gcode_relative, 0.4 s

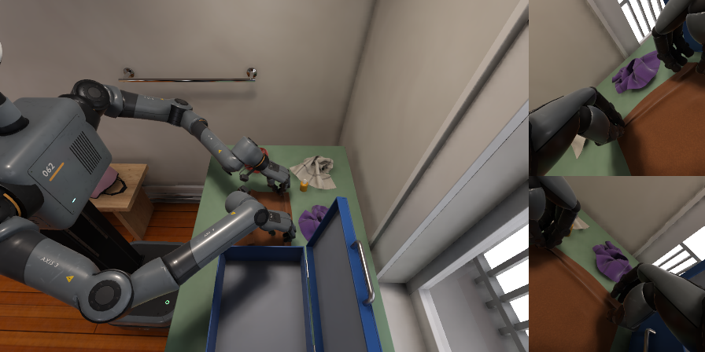R 679 -28 49, 3 0 -100, 99 12 3, 21, tips 16 27 123, 25 64 125, 6 66 124, -14 65 121. L 677 143 50, 6 1 -100, -99 9 -5, 0, tips 16 -42 123, 24 -52 125, 6 -51 124, -13 -52 121. Base. Camera 666 -450 825, -5 65 -76, 100 5 -2

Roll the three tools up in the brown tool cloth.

T1 G91 G1 X7.8 Y0.2 Z-9.1 A0.0 B1.4 C0.5 S32.0
T1 M100 (thumb) 1.0 1.2 0.3
T1 M100 (middle) 0.0 2.4 0.4
T1 M100 (ring) -1.0 4.6 0.0
T2 G91 G1 X3.6 Y0.1 Z-5.6 A-0.1 B0.7 C0.0 S0.0
